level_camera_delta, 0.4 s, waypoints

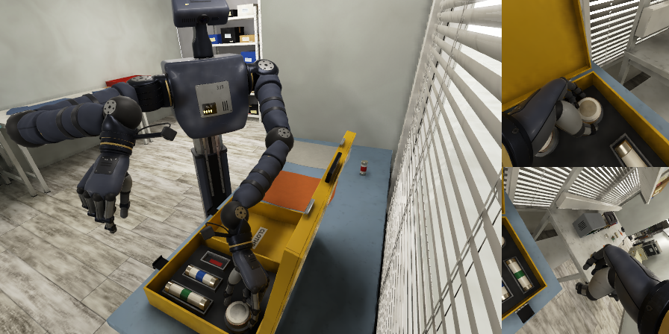R -297 328 402, -16 99 -3, -3 -4 -100, 18, tips 15 24 124, 15 70 125, 7 44 74, -10 40 66, -22 39 59. L -66 577 351, -34 87 -37, -74 0 67, 42, tips 15 -8 124, 14 -86 125, 6 -43 73, -10 -40 63, -22 -39 57. Base. Camera 622, -3 48 88, 100 7 0

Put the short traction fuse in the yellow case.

R500500500500500500499t500500500i500499500m500500500r500500500l500500500 L500496500500500500499t500500500i500501500m500500502r500500502l500499502 B500500500
